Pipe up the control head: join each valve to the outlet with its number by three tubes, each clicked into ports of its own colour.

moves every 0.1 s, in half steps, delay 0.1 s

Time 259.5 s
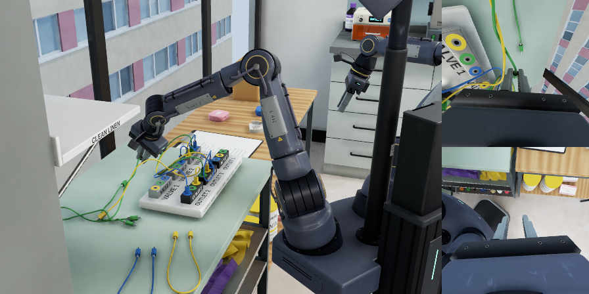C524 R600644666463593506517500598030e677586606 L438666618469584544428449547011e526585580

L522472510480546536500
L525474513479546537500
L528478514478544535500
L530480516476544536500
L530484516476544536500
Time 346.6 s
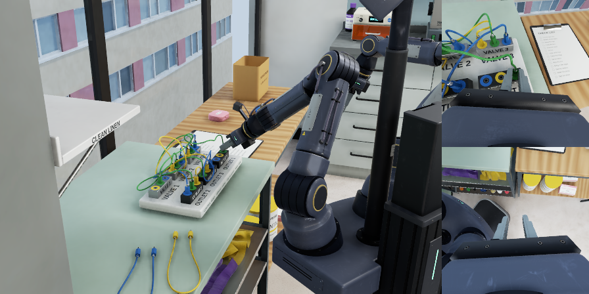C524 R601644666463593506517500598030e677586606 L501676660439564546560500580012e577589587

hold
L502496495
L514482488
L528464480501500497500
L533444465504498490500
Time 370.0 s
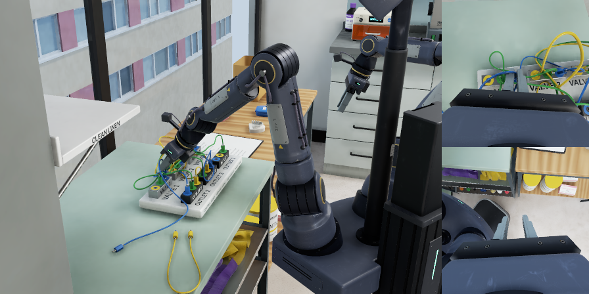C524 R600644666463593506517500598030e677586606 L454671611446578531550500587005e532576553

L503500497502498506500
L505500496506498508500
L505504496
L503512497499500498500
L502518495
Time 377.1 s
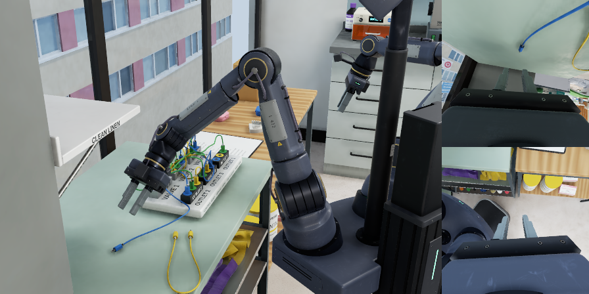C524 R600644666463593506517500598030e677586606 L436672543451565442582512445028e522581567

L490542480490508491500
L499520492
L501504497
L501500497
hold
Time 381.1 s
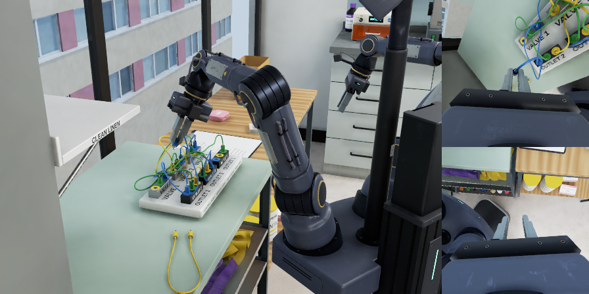C524 R600644666463593506517500598030e677586606 L469638588458590489582542539011e524582522

L569494593538482504500
L571504592538484504500
L572514594538484502500
L568524591538484502500
L565538588536484502500
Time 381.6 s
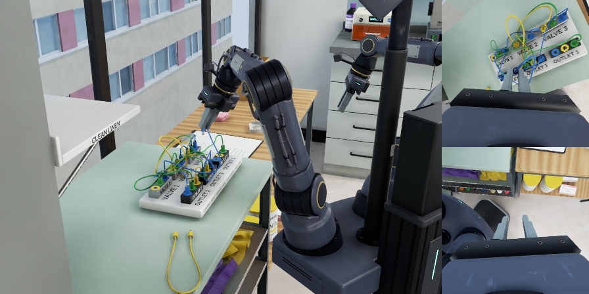C524 R601644666463593506517500598030e677586606 L488639614456589514572526564011e526580528

L564552586536486502500
L554568582534488503500e547480565
L540582574531488502500e557482580
L513588568527488502500
L485586556522490502500
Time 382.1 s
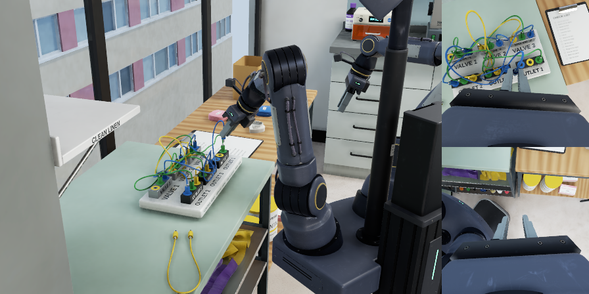C524 R601644666463593507517500598030e677586606 L502656636450580533562506578011e536575544

L469570539515494500500
L466546518
L476522506
L489506500
L497500499501500502500
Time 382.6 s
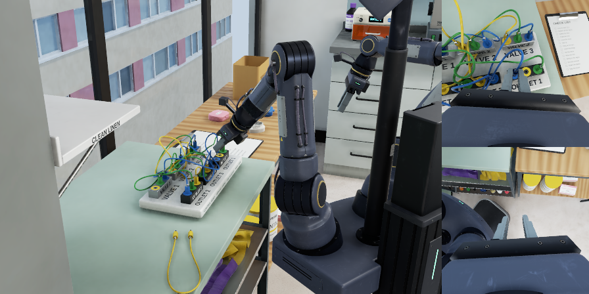C524 R601644666463593506517500598030e677586606 L496670644449577538559499581011e544576563

hold
hold
hold
L497506499500502500500
L497514499
L497516497
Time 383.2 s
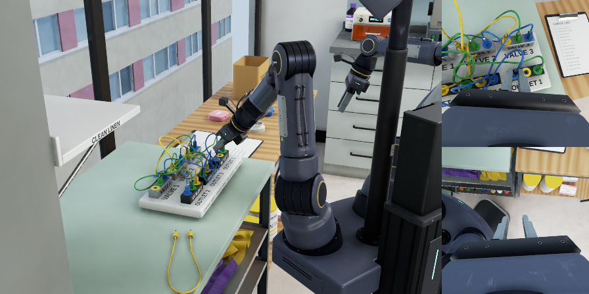C524 R601644666463593506517500598030e677586606 L496670644448577538559500580011e544576564

L498512496
L501510497
L501510497
L501514497497500499500
L498518496497500497500
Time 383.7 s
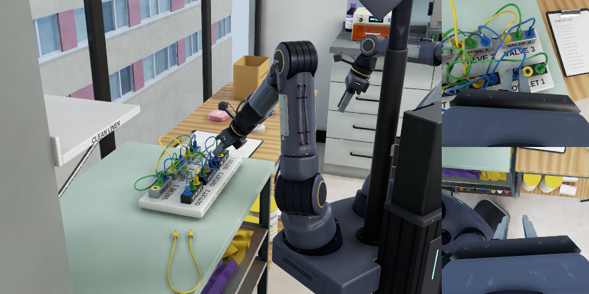C524 R601644666463593506517500598030e677586606 L496674644449577539560500580011e546577567

L500522494496500495500
L500526494496500495500
L501530493495500493500
L501534491
hold
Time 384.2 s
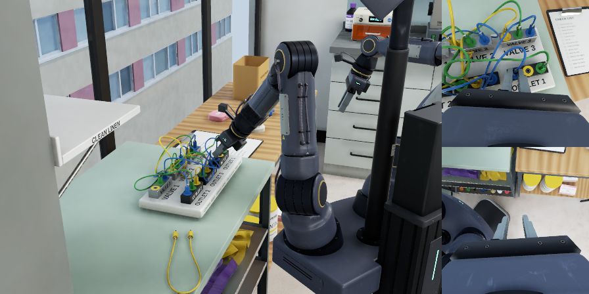C524 R601644666463593506517500598030e677586606 L496675644449577539560499580011e546577569

hold
L500528494493498494500
hold
hold
L500516494497500497500
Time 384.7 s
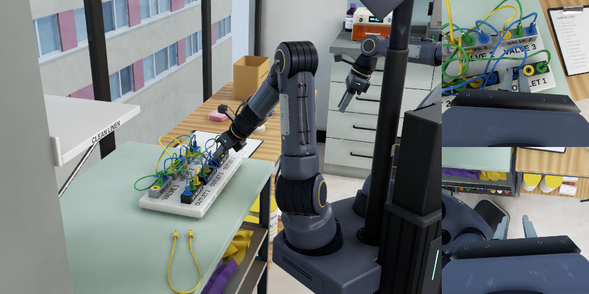C524 R601644666463593506517500598030e677586606 L496677644450577538560499580011e546577570

L498508494
L498502496497500499500
L498498496
L498496496500500500500
hold
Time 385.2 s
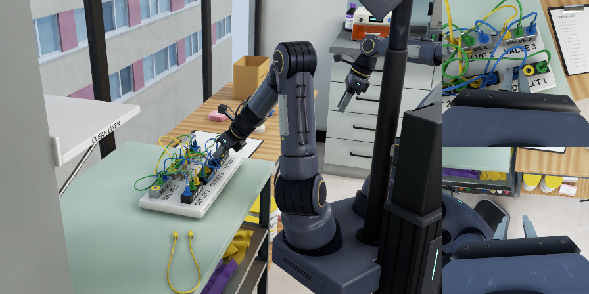C524 R601644666463593506517500598030e677586606 L496677644450578538560500580011e546577569

hold
L501498497
hold
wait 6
L501498497500500500510
hold
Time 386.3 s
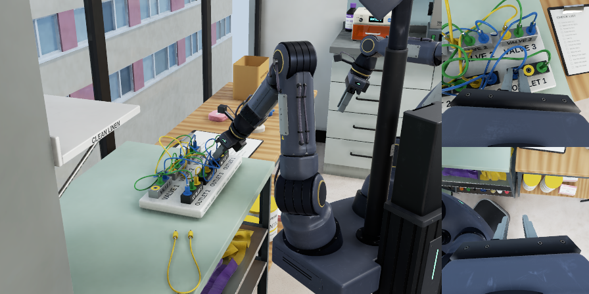C524 R601644666463593506517500598030e677586606 L496677644450578538560500580011e546577569

hold
hold
L503496497
L512480488
L525458477501500497500
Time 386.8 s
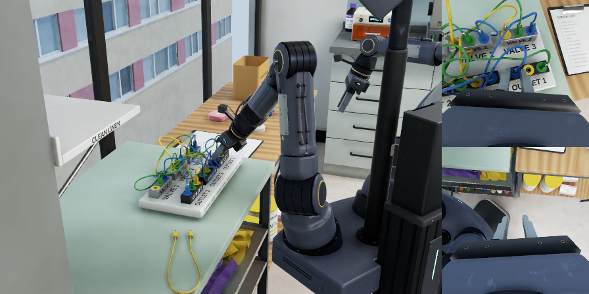C524 R601644666463593506517500598030e677586606 L496676644450578538560500580021e546577569

L538440467504498490500
L541432459508494477500
L532434458512492462500
L520436459516490450500
L508440458520488444500
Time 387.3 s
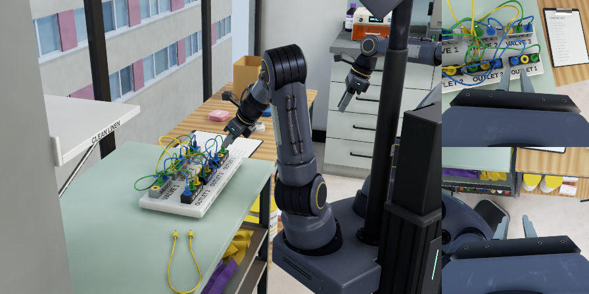C524 R601644666463593506517500598030e677586606 L505661636462583541556485582021e534576543

L498446460520488444507
L488452460520488444500
L481458460518488445500e467536431
L476464458518488445500e467538438
L473468457519488442500e467540442
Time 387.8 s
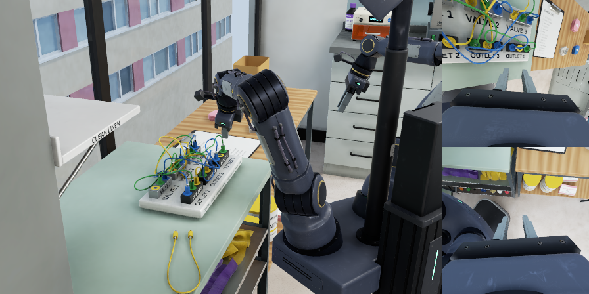C524 R601644666463593506517500598030e677586606 L504647625501584555528447580028e521585518

L473478455520488444500e469544446
L471484451518486445500e471550445
L468490444517482443500
L464494439514478446500
L460502430507472454500
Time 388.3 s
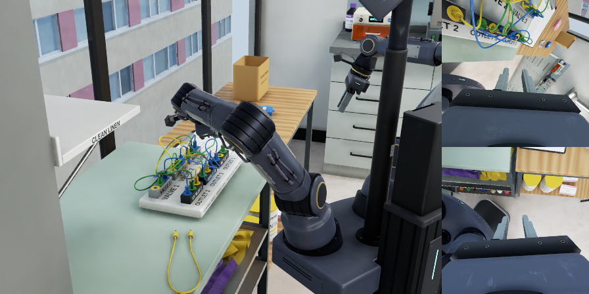C524 R600644666463593506517500598030e677586606 L495641612533562571483430569028e513598501

L456508421498466460500
L456514414494462464500
L456518416491462467500e550508464
L456520414490460470500e551502472
L455520413488460470500e551496481
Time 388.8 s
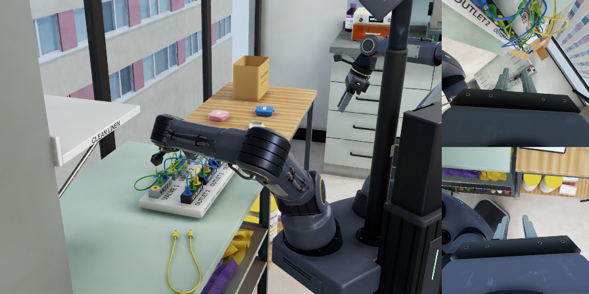C524 R600644666463593506517500598030e677586606 L483644590530549582438445556028e522605488

L459524413488462470500
L463530411488462470500
L474542411490462470500
L489554416490462470500
L510568426488464472500
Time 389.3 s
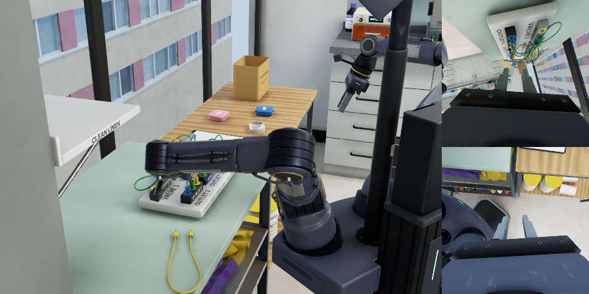C524 R600644666463593506517500598030e677586606 L473652566513552585409472531028e535603485

L529580440489466474500
L531588459491470478500e528502495
L521592472492474480500e507508491
L508574488494484485500e488512492
L499552498495492493500e480512493
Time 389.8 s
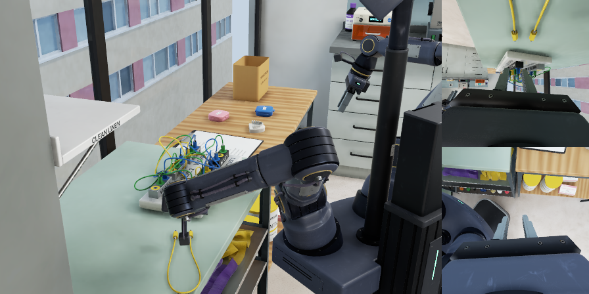C524 R601644666463593507517500598030e677586606 L478674551500557582400497503028e543603484

L496528502497496497500e486506497
Le494500500
L500500500
L500500500
hold
hold
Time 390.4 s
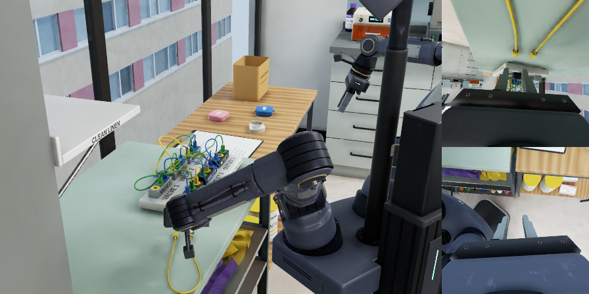C524 R600644666463593507517500598030e677586606 L478682551499559581400500498028e540604483

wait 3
L501500502
hold
L501498502
hold
hold
L502522499
L504546498501498502500
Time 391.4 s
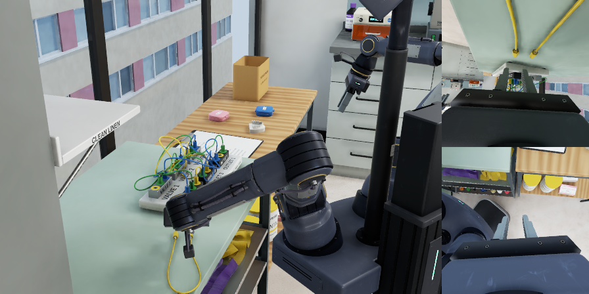C524 R601644666463593506517500598030e677586606 L478682551499559581400500499028e540604483

L504550498
L503540497
L504524498
L502508499
hold
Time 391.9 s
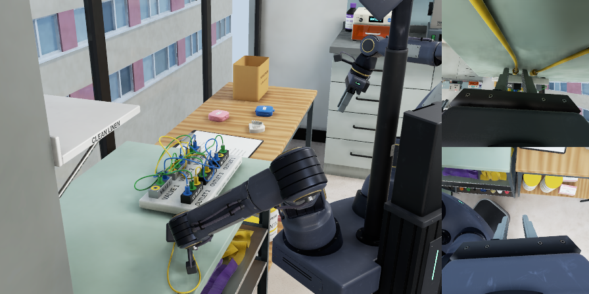C524 R601644666463593507517500598030e677586606 L478692551498558581400500498028e537611478

L500500500500498500472
hold
hold
hold
hold
hold
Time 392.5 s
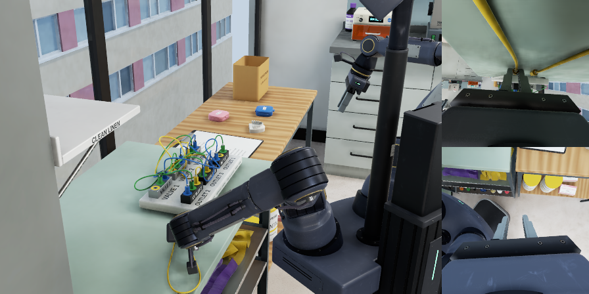C524 R601644666463593507517500598030e677586606 L479692550498558581400500497012e537611478

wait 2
L500478506497504503500
L503452512492508508500
L502434516484518520500
L502428521478530531500
L498430522474536537500e525454544
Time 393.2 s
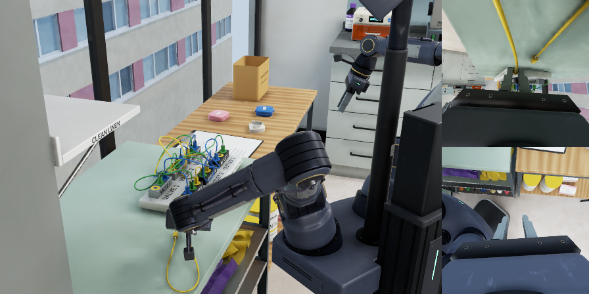C524 R600644666463593507517500598030e677586606 L479683552498564577400492504012e540602484

L493436525473538539500e523466534
L487442527471538540500e514474529
L483446527471538540500
L479452528471538540500
L476456532471540540500
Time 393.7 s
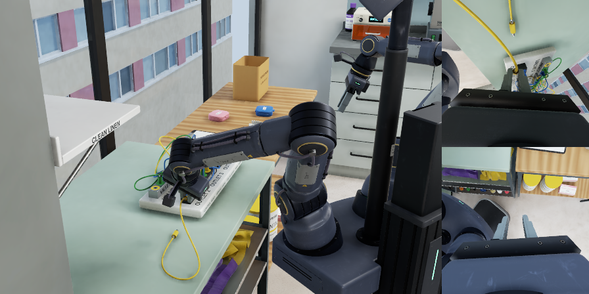C524 R600644666463593507517500598030e677586606 L476666559496581558417465543012e545593494

L471462534472538538500
L467466535472538538500
L464470539473542539500
L462472544472542538500
L461478547472542538500
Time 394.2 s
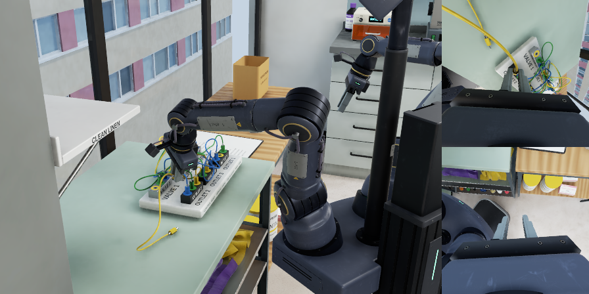C524 R600644666463593507517500598030e677586606 L468656568482590539456457579012e541588502

L458484550472542538500
L459494552474542537500
L459500556474542537500
L461514557476540536500
L465528556476540536500
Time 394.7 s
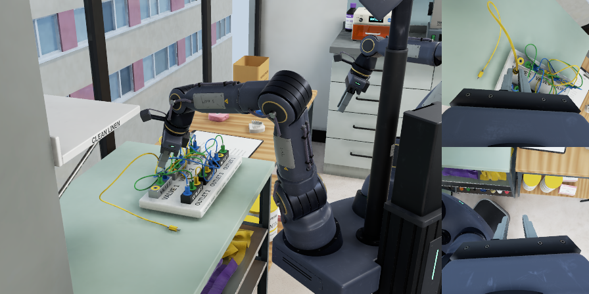C524 R600644666463593507517500598030e677586606 L456653582463589526505474596012e533582515

L474550548475540534500
L484566535476536532500
L496566521487522521500
L502552510497508508500
L503530503
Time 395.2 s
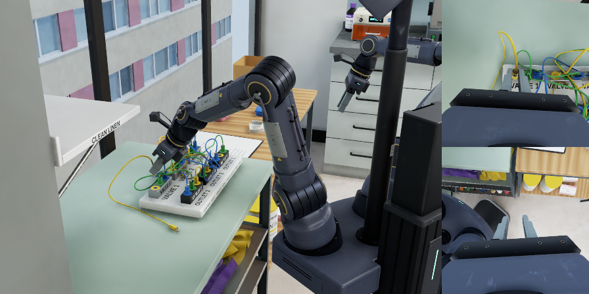C524 R600644666463593506517500598030e677586606 L450667594447582523540500592012e527579531

L502510499
hold
L501500497
L501500497
hold
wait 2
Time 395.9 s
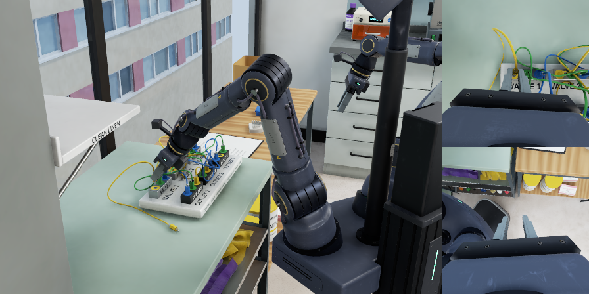C524 R600644666463593506517500598030e677586606 L450671595446581523540500592012e525579534

hold
hold
L501498497
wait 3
L503504497
L504510494
L503512497500498500500
L502510499
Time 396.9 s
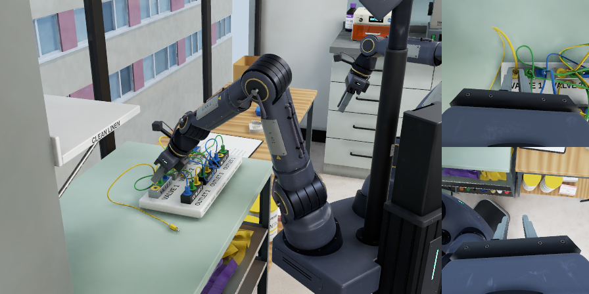C524 R600644666463593506517500598030e677586606 L451673594446581523540500592012e525579534

L500508500
L501510497499500498500
L501514497
L502518495498500496500
L502522495
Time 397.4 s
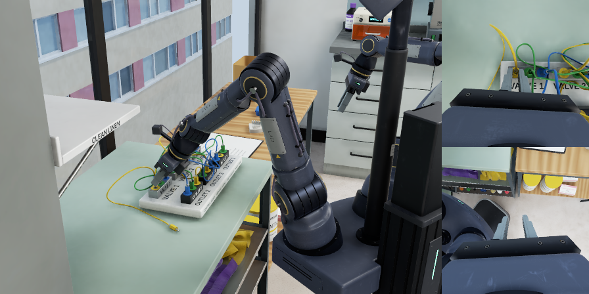C524 R601644666463593506517500598030e677586606 L451675594447582523540500592012e524579536

L502524495498500494500
L504528494495500493500
L503526492
L503524492
hold
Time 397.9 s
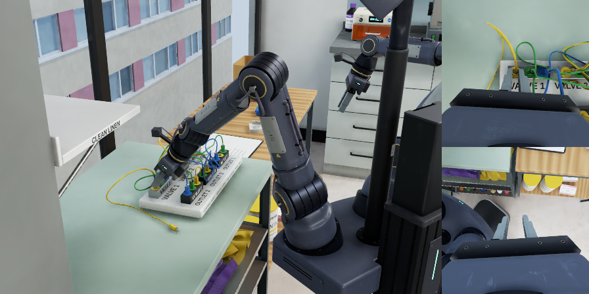C524 R601644666463593506517500598030e677586606 L451677594448582523540499592012e524579538

hold
L504528494
L504530494495498493500
hold
hold
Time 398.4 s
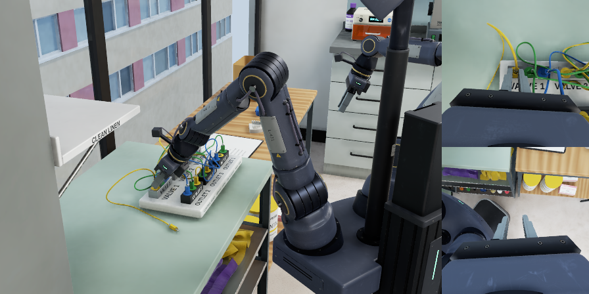C524 R601644666463593506517500598030e677586606 L451677594447582523539499592012e524579538

L504520494496500495500
L502510495
L502504495497500497500
L502498495
L503498497500500500500
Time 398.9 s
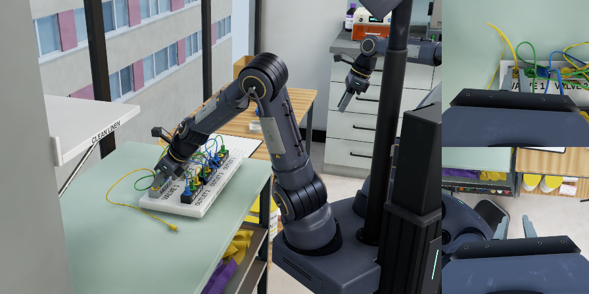C524 R600644666463593506517500598030e677586606 L451677594448582523540500592012e524579538

hold
hold
hold
hold
hold
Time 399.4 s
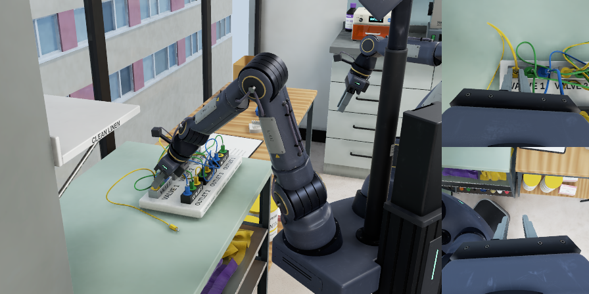C524 R600644666463593506517500598030e677586606 L451677594448582523540500592012e524579538

hold
hold
L503498497500500500510
hold
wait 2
L503492497
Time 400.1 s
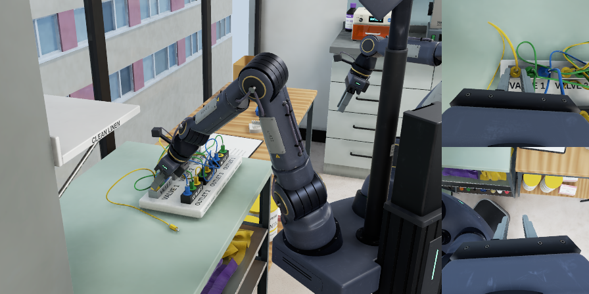C524 R600644666463593506517500598030e677586606 L451677594448582523540500592022e524579537

L512472488
L523448477498500496500
L535424464494500492500
L537422448489500483500e526520407
L534438425481498469500
